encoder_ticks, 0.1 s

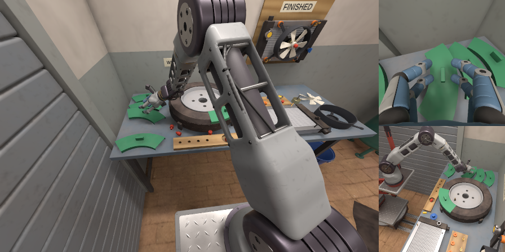R joints -18 49 94 94 39 -45, 941 376 88, 29 76 -59, 94 -33 5, 36, tips 18 -26 147, 18 26 147, -18 26 146, -18 -25 147. Torso joints 379. Base. Camera 303 181 551, 69 -8 -72, -11 -99 0
1843,2600,3117,3121,2493,1537,36,18,-26,147,18,26,147,-18,26,146,-18,-25,147,379,0,0,2048

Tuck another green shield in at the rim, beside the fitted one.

1837,2623,3100,3139,2488,1519,31,18,-21,145,18,19,145,-18,19,145,-18,-18,145,379,0,0,2048
